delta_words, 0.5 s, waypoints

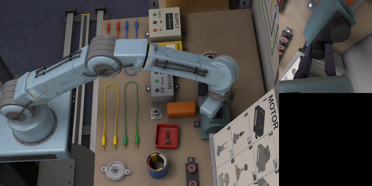R 105 1291 735, 0 100 0, 62 0 78, 27. Camera 1434, -10 84 53, 99 11 0

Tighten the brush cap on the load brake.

R right 5 up 1 near 14 cw 64 tipright 1 close 12
